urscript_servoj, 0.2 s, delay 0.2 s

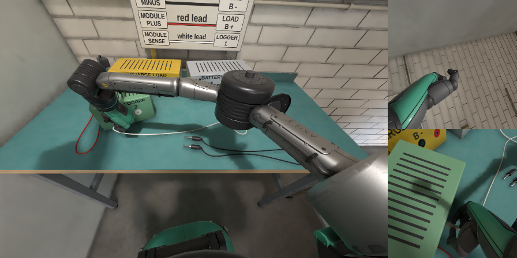R joints 94 -6 -87 68 -109 86 -14, 529 186 41, 20 62 -76, 11 -78 -61, 0, tips 16 35 105, 19 56 107, 7 45 63, -10 43 56, -22 42 51. L joints 113 22 -10 117 30 -96 133, 329 163 746, 50 -70 51, -80 -60 -3, 0, tips 53 -87 73, 17 -80 125, 4 -87 125, -13 -88 121, -28 -92 108. Torso joints 205. Base. Head -12 40. Camera 155 -18 399, 63 -16 -76, -20 -98 3
servoj([1.6489, -0.1133, -1.5157, 1.1789, -1.8990, 1.5085, -0.2404]) # right
rq_move(255) # right
set_thumb([0.016, 0.035, 0.105]) # right
set_index([0.019, 0.056, 0.107]) # right
set_middle([0.007, 0.045, 0.063]) # right
set_ring([-0.010, 0.043, 0.056]) # right
set_little([-0.022, 0.042, 0.051]) # right
servoj([1.9785, 0.3779, -0.1664, 2.0466, 0.5235, -1.6838, 2.3277]) # left
rq_move(255) # left
set_thumb([0.053, -0.087, 0.073]) # left
set_index([0.017, -0.080, 0.125]) # left
set_middle([0.004, -0.087, 0.125]) # left
set_ring([-0.013, -0.088, 0.121]) # left
set_little([-0.028, -0.092, 0.108]) # left
set_torso([0.205])
set_base([0.000, 0.000, 0.0000])
set_head([-0.2071, 0.6925])

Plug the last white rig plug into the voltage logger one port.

servoj([1.6504, -0.1342, -1.5152, 1.1265, -1.9009, 1.4982, -0.2626]) # right
set_thumb([0.020, 0.049, 0.097]) # right
set_index([0.022, 0.040, 0.096]) # right
set_middle([0.007, 0.045, 0.062]) # right
set_ring([-0.010, 0.043, 0.055]) # right
servoj([1.9722, 0.3794, -0.1647, 2.0455, 0.5238, -1.6787, 2.3255]) # left
set_thumb([0.052, -0.087, 0.073]) # left
set_little([-0.028, -0.093, 0.108]) # left
